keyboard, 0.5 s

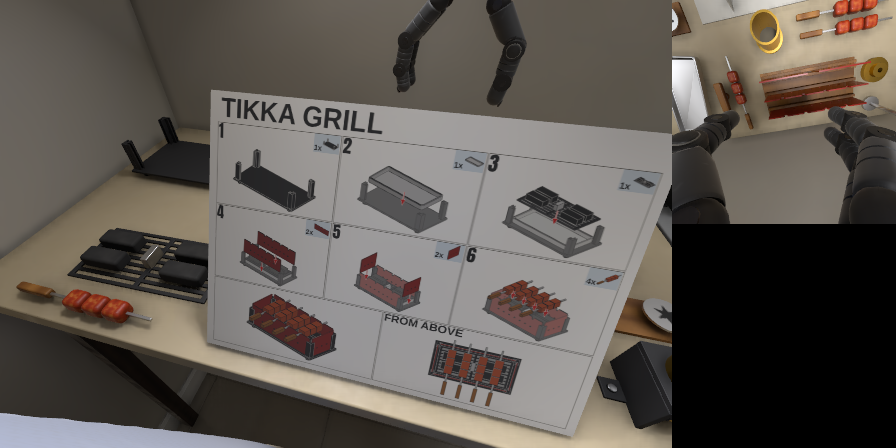R 178 171 501, 0 100 0, -88 0 47, 117, tips 0 -71 178, 15 68 179, -15 68 179. Base. Camera 381, 0 69 72, 100 0 0

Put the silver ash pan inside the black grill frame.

> d115 f54 s43 q1 z4 index 0 0 -1 middle 0 0 -1
